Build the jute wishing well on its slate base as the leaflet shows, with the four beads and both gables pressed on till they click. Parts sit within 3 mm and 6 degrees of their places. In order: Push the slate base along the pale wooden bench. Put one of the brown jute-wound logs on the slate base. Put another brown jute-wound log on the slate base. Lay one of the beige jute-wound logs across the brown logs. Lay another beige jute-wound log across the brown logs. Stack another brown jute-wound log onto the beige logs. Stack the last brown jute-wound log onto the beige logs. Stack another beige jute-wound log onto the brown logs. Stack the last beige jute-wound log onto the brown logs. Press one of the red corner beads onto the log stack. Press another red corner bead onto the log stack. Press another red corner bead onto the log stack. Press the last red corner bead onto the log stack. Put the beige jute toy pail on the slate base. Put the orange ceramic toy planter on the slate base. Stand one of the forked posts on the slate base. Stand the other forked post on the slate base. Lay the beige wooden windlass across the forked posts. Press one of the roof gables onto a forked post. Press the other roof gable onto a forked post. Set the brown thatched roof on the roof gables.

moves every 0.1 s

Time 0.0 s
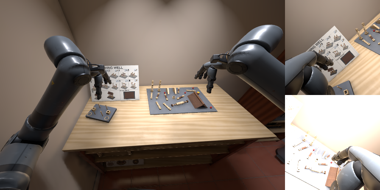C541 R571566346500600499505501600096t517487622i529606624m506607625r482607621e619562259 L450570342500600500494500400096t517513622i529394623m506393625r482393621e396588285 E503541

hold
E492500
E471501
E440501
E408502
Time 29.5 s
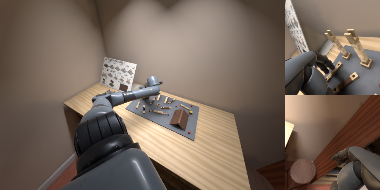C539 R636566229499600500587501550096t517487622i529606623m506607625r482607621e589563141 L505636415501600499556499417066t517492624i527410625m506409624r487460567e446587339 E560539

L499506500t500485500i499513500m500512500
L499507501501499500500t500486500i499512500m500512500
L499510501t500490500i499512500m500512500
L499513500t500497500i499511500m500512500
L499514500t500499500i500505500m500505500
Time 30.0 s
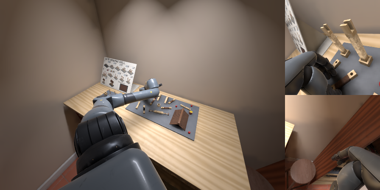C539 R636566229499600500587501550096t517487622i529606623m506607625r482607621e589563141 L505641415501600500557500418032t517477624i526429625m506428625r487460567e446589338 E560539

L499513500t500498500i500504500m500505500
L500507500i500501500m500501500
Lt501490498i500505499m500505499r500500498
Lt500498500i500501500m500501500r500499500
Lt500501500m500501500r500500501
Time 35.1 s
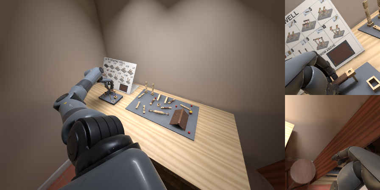C539 R636566229499600500587501550096t517487622i529606623m506607625r482607621e589563141 L424630431509600500449504414009t517466623i525441625m506441624r487458556e418575324 E560539

L500523500
L499523500
R500500500 L499519499
L499515499
L499508500e502499502
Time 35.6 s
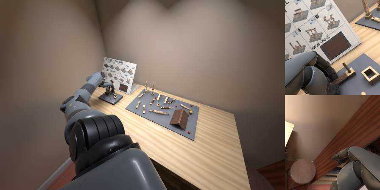C539 R636566229499600500587501550096t517487622i529606623m506607625r482607621e589563141 L424640431509600500450505414009t517466623i525441625m506441624r487458556e421580325 E560539

hold
L499500499
hold
Lt501488496i499508497m500506497r500499500
Lt500496499i500503499m500502499r500499500
Lt500501500i500499500m500499500r500501500
Lt500501500i500499500m500499500r500501500
Lt500502500i500498500m500498500
Lt500503500i500498500m500498500
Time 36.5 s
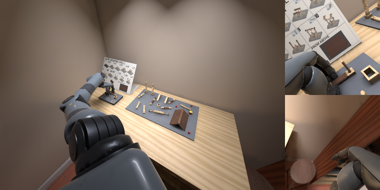C539 R636567229499600500587501550096t517487622i529606623m506607625r482607621e589563141 L424641431508600500450505414013t517467623i525438625m506438624r487458556e421579325 E560539

L500500500t500504500i500497500m500497500
Lt500504500
L502500500t500504500
hold
hold
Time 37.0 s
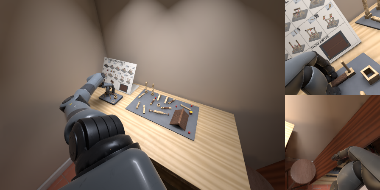C539 R636567229499600500587501550096t517487622i529606623m506607625r482607621e589563141 L424641431508600500450504414020t517472623i525435625m506435624r487458556e421579325 E560539

hold
hold
L499493501
L500485501
R500500499 L501475500t500499501i500499500r500501504
L503468499500502500500r500501505
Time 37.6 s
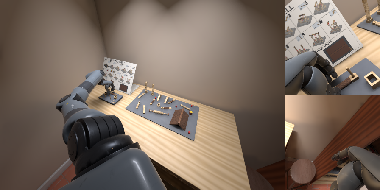C539 R636567229499600500587501550096t517487622i529606623m506607625r482607621e589563141 L424635431508600500450504414021t517472623i525435625m506435624r487458557e420577324 E560539

L516463497500508500500m500499500r500501505
L532464494501515501500r500501506
L546479491501521501500r500500505
L555496488501526501500t500501500r500500504e505501505
L560504487501528501500e508501509
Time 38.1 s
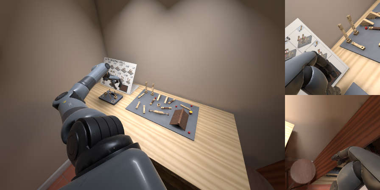C539 R636567229499600500587501550096t517487622i529606623m506607625r482607621e589563141 L446622426506600500422505437021t517472624i525434625m506434625r487460566e418573324 E560539

L560506487501528501500
L561506487500528501500
R500500500 L560505486500527501500
L560505486501527500500
L561506486501528500500
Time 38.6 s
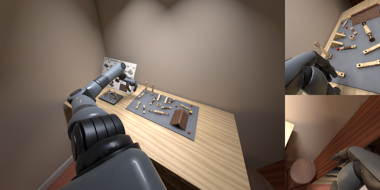C539 R636566229499600500587501550096t517487622i529606623m506607625r482607621e589563141 L479625418504600499401504485022t517472624i525434625m506434625r487460566e427575332 E560539

L560506486500527501500
L561505486500527501500
L560505486501528500500
L559505486501528500500
L555506487501525501500
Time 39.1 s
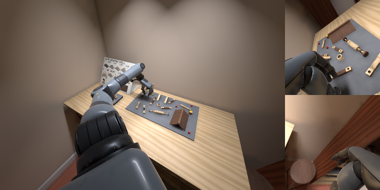C539 R636566229499600500587501550096t517487622i529606623m506607625r482607621e589563141 L511628410501600499407501536022t517472624i525434625m506434625r487460566e447578343 E560539

L548506489501521501500
L531510492500514500500
L516513496500507500500
R499499500 L504509498
hold
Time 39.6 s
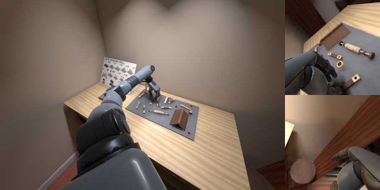C539 R636566229499600500587501550096t517487622i529606623m506607625r482607621e589563141 L523633407500600500415500553022t517472624i525434625m506434625r487460566e461581346 E560539

hold
hold
L501500500
hold
L501504500t500503500i500497500m500497500
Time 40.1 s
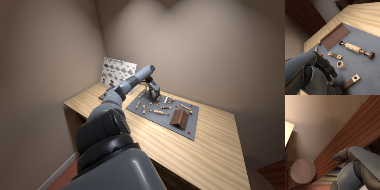C539 R636566229499600500587501550096t517487622i529606623m506607625r482607621e589563141 L523633407500600500415500552022t517472624i525434625m506434625r487460566e461581346 E560539

L501511501
L501517501
L501520501
L501519500
L500515500
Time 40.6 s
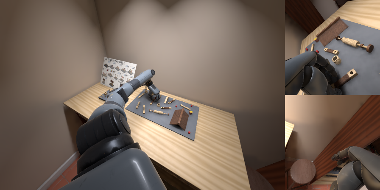C539 R636566229499600500587501550096t517487622i529606623m506607625r482607621e589563141 L523642407500600500415501552027t517475624i525431625m506431625r487460566e464584346 E560539

L500509500
L500504499
Li500500499
hold
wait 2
Lt500496500i500502500m500503500
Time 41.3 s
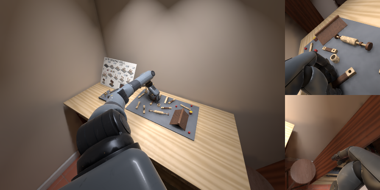C539 R636566229499600500587501550096t517487622i529606623m506607625r482607621e590563141 L523644407500600500415500552027t517475624i525431624m506431625r487460566e465585346 E560539

Lt500494500i500504500m500505500
Lm500505500
Lt500494500i500504500m500505500
Lt500495500i500504500m500505500
Lt500495500m500505500
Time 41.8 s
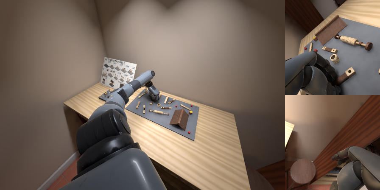C539 R636566229499600500587501550096t517487622i529606623m506607625r482607621e590563141 L523644407500600500415500552014t517469624i525437624m506439625r487460566e465585346 E560539

Lt500494500i500504501m500505500
Li500504501m500505500
R500500500 Lt500498499i500505500m500500499
Lt501493498i500503499m500503499
Lt501485495i500505497m500506497r500500498
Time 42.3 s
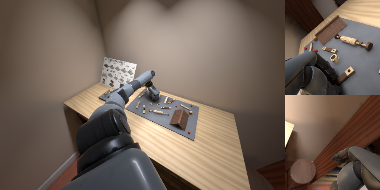C539 R636566229499600500587501550096t517487622i529606623m506607625r482607621e589563141 L523644407500600500415500552011t516468624i525440625m506441625r487460566e465585346 E560539

Lt502478493i499507497m500509496r500500497
Lt502478493i499509497m500510496
L500499500i499509497r500500497
L500492500r500500497
L496484501500498500500t503481493m500510495
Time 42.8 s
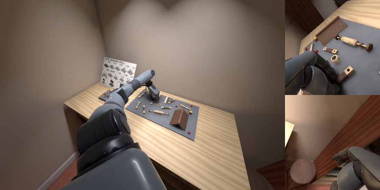C539 R636566229499600500587501550096t517487622i529606623m506607625r482607621e589563141 L523642407500600500415500552009t516465624i525440625m506441625r487460562e464584345 E560539

L480479502500492500500m500511495r500500497e471490497
L462479502500484500500e451487491
R498499500 L446483502500478500500
L437487503500474500500m500510495r500499498
L435488504500472499500
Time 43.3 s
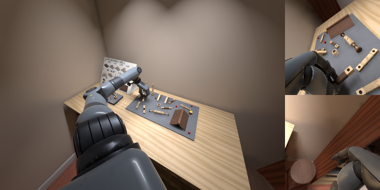C539 R636566229499600500587501550096t517487622i529606623m506607625r482607621e590563141 L498633409500600500402500518009t517465624i525440625m506441625r487459558e440578339 E560539

L436489505500472500500
R501500499 L437490505499473500500r500499499
R501500499 L436489506499473500500
L434490506500472500500
L435490505500472500500
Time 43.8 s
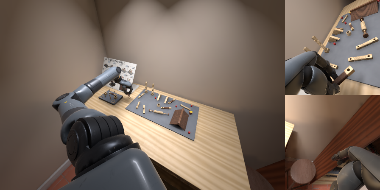C539 R636566229499600500587501550096t517487622i529606623m506607625r482607621e590563141 L463627412501600500406501466008t517466624i525440625m506442625r487458557e418575323 E560539

L435489505500472501500e478494475
L435489506500472501500e481491477
L436489506500472500500e487501479
L437490506500473500500e492507482
L440492505500475501500e496509488
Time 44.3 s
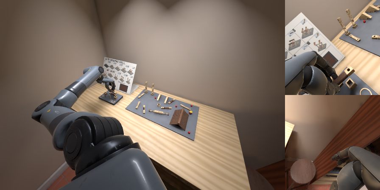C539 R636566229499600500587501550096t517487622i529606623m506607625r482607621e590563141 L429621416501600500436501424008t517466624i525440625m506442625r487458557e409574311 E560539

L449496504500478501500e498508492
L468507502500486500500e500508495
L488516501500494501500e502508498
L498513501
hold
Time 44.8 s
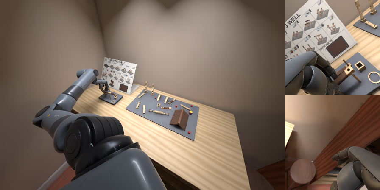C539 R636566229499600500587501550096t517487622i529606623m506607625r482607621e589563141 L417625417501600500451500413008t517466624i525440625m506442625r487458557e409578308 E560539

hold
hold
hold
L500501500500506499500
L500503500501510499500
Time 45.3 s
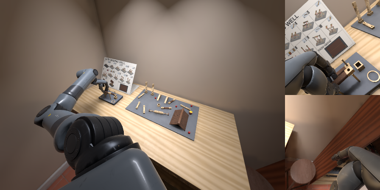C539 R636566229499600500587501550096t517487622i529606623m506607625r482607621e589563141 L417625417501600500446501416008t517466624i525440625m506442625r487458557e409578309 E560539

L500504500501507500500
L500505499
L500506499t501481493i499510496r500499499
L500508500
L500512500
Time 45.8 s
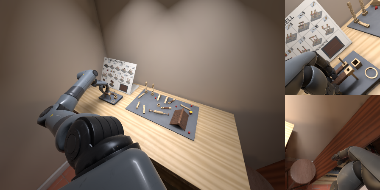C539 R636566229499600500587501550096t517487622i529606623m506607625r482607621e589563141 L417628417501600501442501418009t516466624i525440624m506442625r486457556e411580310 E560539

L500518500
L499523500
L499524499
L500520499
L500515500
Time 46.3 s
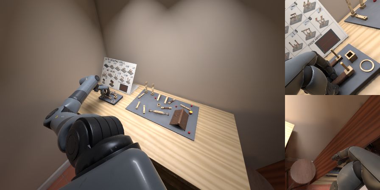C539 R636566229499600500587501550096t517487622i529606623m506607625r482607621e589563141 L417640417501600501442501418009t516466624i525440624m506441625r486457556e413584311 E560539

L500508500
hold
L500501500
hold
Lt502485496i499507498m500507497
Lt501495499i500502499m500503499
Lt500501500i500499500m500499500
Lt500501500i500499500m500499500
Lt500502500i500499500m500498500
Lt500503500i500498500m500498500
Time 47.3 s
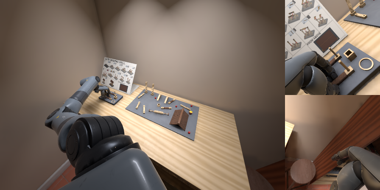C539 R636567229499600500587501550096t517487622i529606623m506607625r482607621e589563141 L417641417501600501442501418012t516467624i525438625m506439625r486457556e413585311 E560539

Lt500507500i501495500m500494500r500501502
Li501494500m500495500r500501505
Lt500507500i500497500r500501505
Li500501500m500500499r500501505
R500500501 L499500499t501504500r500501505
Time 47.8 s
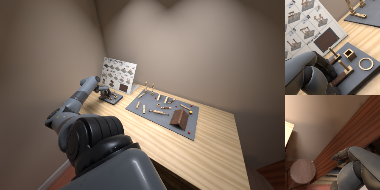C539 R636567229499600500587501550096t517487622i529606623m506607625r482607621e589563141 L417641417501600501442501418023t516473623i525433625m506434625r487458561e413585311 E560539

Lr500501504
Lr500501503
R500500499 L501500501t500501500r500501502
hold
L500499500t500499500
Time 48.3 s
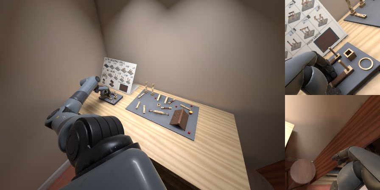C539 R636567229499600500587501550096t517487622i529606623m506607625r482607621e589563141 L417641417501600501442501418024t517475623i525435625m506435624r487460566e413585311 E560539

L500493500
L500486500t500498500
L501475500t500498500
L503467499
L514461496500498500500e488484491
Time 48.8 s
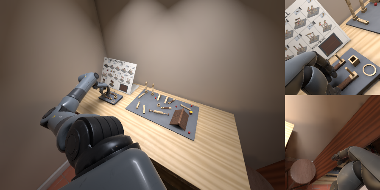C539 R636567229499600500587501550096t517487622i529606623m506607625r482607621e589563141 L417633417501600501442501418022t517473623i525435625m506435624r487460566e411582310 E560539

L527462491499495500500e488489485
L543478486499493500500e495508482
L553496483500491500500e499517482
L559507482500490500500e500515484
L560510482500490500500
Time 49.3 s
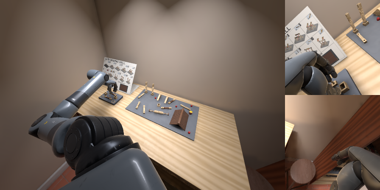C539 R636567229499600500587501550096t517487622i529606623m506607625r482607621e589563141 L440622409500600501455500411021t517472623i525435625m506435624r487460566e408584301 E560539

L560510482500490500500
L560510482500490499500
L560510482500490499500
R500500501 L558510483499490499500
L554509484499491500500
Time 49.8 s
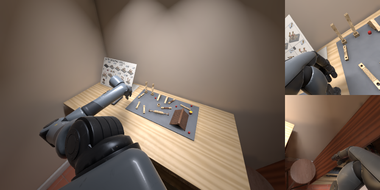C539 R636567229499600500587501550096t517487622i529606623m506607625r482607621e589563141 L473627399500600500472500404021t517472623i525435625m506435624r487460566e413592302 E560539

L547509486500492500500
L531512491500495500500
L516515495500498499500
L505510498
L500504499500500500500
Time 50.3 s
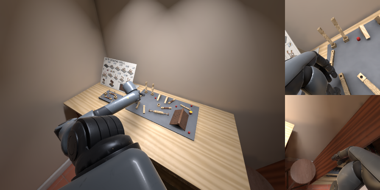C539 R636567229499600500587501550096t517487622i529606623m506607625r482607621e589563141 L487633394501600500480500402021t517472623i525435625m506435624r487460566e418597306 E560539

hold
L500500500
R500500499 L501500500
hold
Lt499501501i500498501
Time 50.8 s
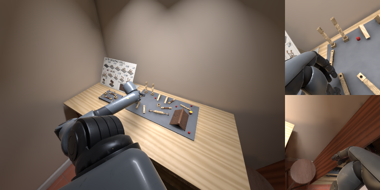C539 R636567229499600500587501550096t517487622i529606623m506607625r482607621e589563141 L487633394500600500480500402021t517473623i525434625m506435624r487460566e418597306 E560539

Lt499509502i501488503m500506496
Lt499523502i502475502m500520477
Lt501531499i503470499m500522460
Lt501531497i503472496m500513462
Lt501521496m500501475
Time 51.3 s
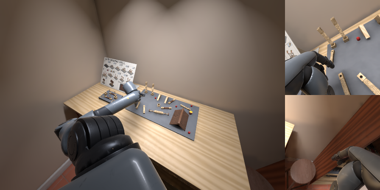C539 R636567229499600500587501550096t517487622i529606623m506607625r482607621e589563141 L487633394500600500480500402062t517506624i529399625m506457583r487460566e418597306 E560539

Lm500500489
Lm500500495
hold
hold
Lm500500499
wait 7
L500507500t500496501i500504501
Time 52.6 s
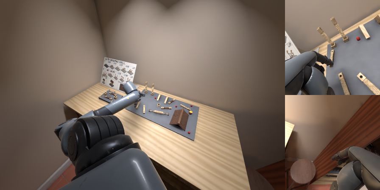C539 R636566229499600500587501550096t517487622i529606623m506607625r482607621e589563141 L487633394500600500480500402071t517513622i529395624m506456575r487460566e418597306 E560539

L500515500499499500500
L500519500i500503501
L500518500500499499500e501503497
L501516499
L500513499
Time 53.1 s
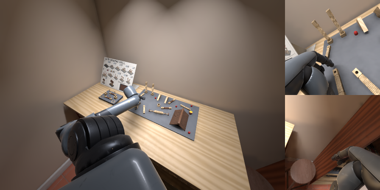C539 R636566229499600500587501550096t517487622i529606623m506607625r482607621e589563141 L488642394501600499482500402065t517509623i529398625m506456575r487460566e419599304 E560539

L500507500
hold
L500500500
hold
Lt500494501i500504500
Lt499492501i499506500
Li499506500
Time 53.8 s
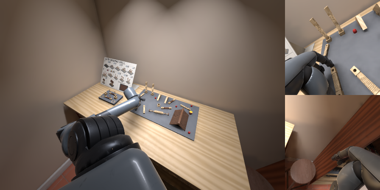C539 R636566229499600500587501550096t517487622i529606623m506607625r482607621e589563141 L488644394501600500482500402061t517506623i528401625m506456575r487460566e420600304 E560539

Lt500495500i500505500
Lt501500500i500501500
Lt501494501i500507501m500500499r500500499
Lt500488501i499513501m500500497r500500497
Lt500482501i499517501
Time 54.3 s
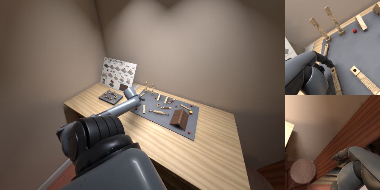C539 R636566229499600500587501550096t517487622i529606623m506607625r482607621e589563141 L488644394501600499482500402054t517502624i528406625m506456574r487460565e420600304 E560539

Li499516501m500500497r500500497
Lt502482501i499517501m500500497r500500497
Lm500500497r500500497
Lt503483501m500500497r500500497
Lm500500497r500500497
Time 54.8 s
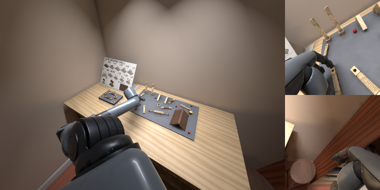C539 R636566229499600500587501550096t517487622i529606623m506607625r482607621e589563141 L488644394501600500482500402053t515500624i528406625m506456569r487460561e420600304 E560539

L500498500
L499491500m500500497r500499498
L496483502
L483477507500502500500
L468476513500504500500m500499498r500499499
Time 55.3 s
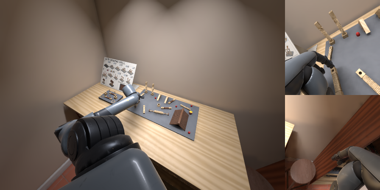C539 R636567229499600500587501550096t517487622i529606623m506607625r482607621e589563141 L484638395501600500481500402053t516500624i528406625m506456565r487459558e418597304 E560539

L453478519500505500500
L444481523500506500500
R500500501 L440482524500506500500r500499499
L441482523500506500500
R500500499 L442482524501506501500
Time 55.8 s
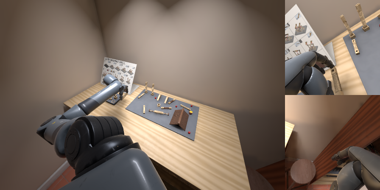C539 R636567229499600500587501550096t517487622i529606623m506607625r482607621e590563141 L456627407501600499470500405053t516500624i528406625m506455564r486458557e410587303 E560539

R500500499 L443482523501505501500
L446484521500505500500
L453489518500505500500
L470501512
L487513505500501501500
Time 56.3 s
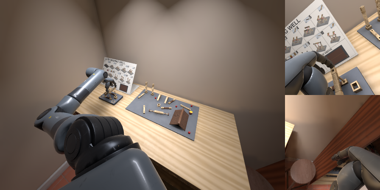C539 R636566229499600500587501550096t517487622i529606623m506607625r482607621e590563141 L430622418501600500462501408053t516500624i528406625m506455564r486457556e410581308 E560539

L497512501
L500504500
hold
hold
L501502500500499499500
